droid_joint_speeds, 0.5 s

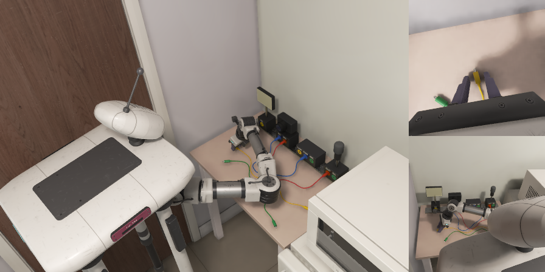R joints 49 83 -88 110 96 -71 -28, 712 144 20, 2 44 -90, 100 -6 -1, 32. Torso joints 502. Base. Camera -215 -918 1378, 43 61 -67, 73 -67 -14

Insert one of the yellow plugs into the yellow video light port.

[0.01, -0.01, -0.02, 0.01, -0.03, 0.01, 0.02, 1.00, 0.000, 0.000, 0.000, 0.000]
